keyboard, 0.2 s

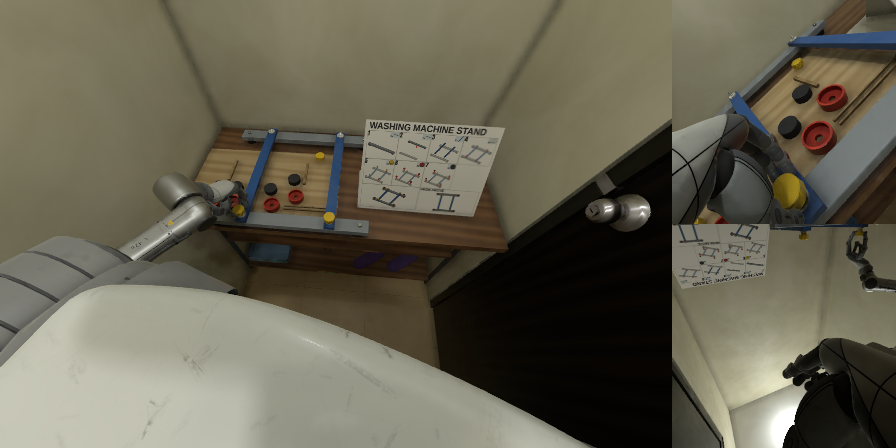R 281 526 -151, 49 -82 28, -60 -9 80, 104, tips 9 -10 133, 25 112 135, 7 113 135, -11 113 131. L -320 635 449, 0 100 0, -31 0 -95, 33, tips 14 -25 134, 26 -74 135, 7 -75 136, -11 -45 63. Base. Camera 719, 0 85 53, 100 0 0

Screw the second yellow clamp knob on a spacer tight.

L> a1 q22 z5 thumb -1 4 0 index 0 -4 0 middle 0 -3 0
